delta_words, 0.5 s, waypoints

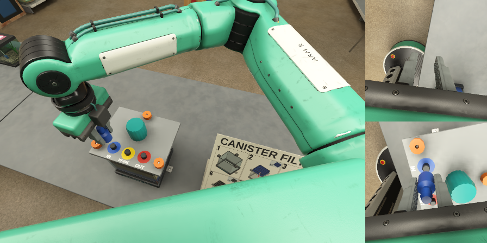R -199 379 217, 1 100 0, 30 0 95, 26. L -558 319 172, 0 100 -1, 30 1 95, 28. Base. Camera 636, 0 83 56, 100 0 0

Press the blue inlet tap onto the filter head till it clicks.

R left 1 down 46 close 12 L right 0 B500500500
